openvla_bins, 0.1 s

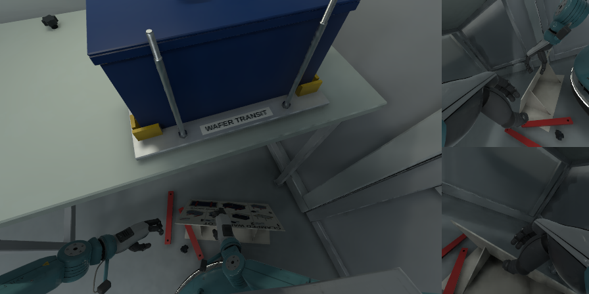R -22 292 726, -30 30 91, 6 -94 33, 38, tips 15 20 124, 21 73 126, 4 73 125. L -225 305 637, 27 52 81, -62 74 -26, 38, tips 15 -20 124, 21 -73 125, 5 -74 125. Base. Head -8 62. Camera 1046, 0 -47 -88

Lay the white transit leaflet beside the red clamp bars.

128 129 131 128 128 128 102 128 128 128 128 128 128 128 128 128 123 129 127 125 134 136 101 128 128 128 128 128 128 128 128 128 128 128 128 128 128
